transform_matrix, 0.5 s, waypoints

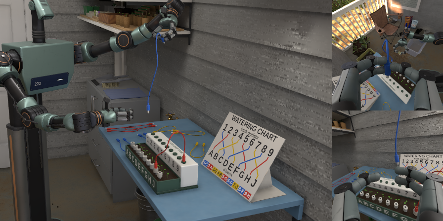R 668 9 331, 15 99 0, 99 -15 0, 28, tips 0 -23 130, 12 22 131, -12 22 131. L 679 215 629, 25 -74 -62, -97 -18 -19, 6, tips 0 13 128, 12 -9 130, -12 -11 130. Base. Camera 1854 -1238 842, -59 76 -28, 78 62 2
right matrix: 0.003 0.989 0.149 0.668 -0.002 -0.149 0.989 0.009 1.000 -0.003 0.001 0.331; gripper: 0.028; thumb: 0.000 -0.023 0.130; index: 0.012 0.022 0.131; middle: -0.012 0.022 0.131
left matrix: -0.029 -0.967 0.254 0.679 -0.643 -0.177 -0.745 0.215 0.765 -0.185 -0.617 0.629; gripper: 0.006; thumb: 0.000 0.013 0.128; index: 0.012 -0.009 0.130; middle: -0.012 -0.011 0.130
base: 0.000 0.000 0.000

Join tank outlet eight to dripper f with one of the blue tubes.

right matrix: 0.003 0.989 0.149 0.668 -0.001 -0.149 0.989 0.008 1.000 -0.003 0.001 0.331; middle: -0.012 0.022 0.130
left matrix: 0.142 -0.970 0.196 0.670 -0.579 -0.242 -0.779 0.147 0.803 -0.003 -0.596 0.648; gripper: 0.000; thumb: 0.000 0.000 0.121; index: 0.012 0.001 0.124; middle: -0.012 0.000 0.124
